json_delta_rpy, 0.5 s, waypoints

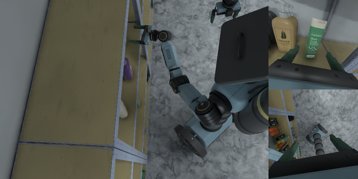R 331 -221 763, 0 1 -100, -56 -83 0, 110. L 683 154 648, 83 52 -21, 53 -85 0, 93. Camera -29 548 1889, 33 -12 -94, -65 -75 -13

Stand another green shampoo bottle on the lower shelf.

{"right": {"position": {"x": 0.1, "y": 0.3, "z": -0.1}}, "left": {"position": {"x": 83.9, "y": 55.2, "z": -2.9}, "rotation": {"roll": -0.2, "pitch": -0.2, "yaw": 1.0}}}
